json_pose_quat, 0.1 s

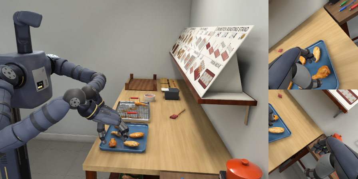R 583 -335 1068, 13 6 -99, 90 42 14, 54, tips 15 12 125, 21 81 126, 5 81 126, -13 81 121, -27 84 109. L 530 -125 987, 0 0 -100, -98 -20 0, 54, tips 15 -12 125, 24 -81 125, 7 -82 125, -10 -40 66, -21 -39 59. Base. Camera 742 -1050 1471, -11 96 -28, 99 11 1
{"right": {"position": [0.583, -0.335, 1.068], "rotation": [0.038, 0.535, 0.842, 0.060], "gripper": 0.054, "thumb": [0.015, 0.012, 0.125], "index": [0.021, 0.081, 0.126], "middle": [0.005, 0.081, 0.126], "ring": [-0.013, 0.081, 0.121], "little": [-0.027, 0.084, 0.109]}, "left": {"position": [0.530, -0.125, 0.987], "rotation": [0.000, -0.774, 0.633, -0.001], "gripper": 0.054, "thumb": [0.015, -0.012, 0.125], "index": [0.024, -0.081, 0.125], "middle": [0.007, -0.082, 0.125], "ring": [-0.010, -0.040, 0.066], "little": [-0.021, -0.039, 0.059]}, "base": [0.000, 0.000, 0.000]}

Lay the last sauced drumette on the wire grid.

{"right": {"gripper": 0.053, "index": [0.021, 0.082, 0.126]}, "left": {"position": [0.530, -0.126, 0.963], "rotation": [0.001, -0.771, 0.637, 0.000], "thumb": [0.015, -0.012, 0.124], "ring": [-0.010, -0.040, 0.065], "little": [-0.022, -0.040, 0.059]}}
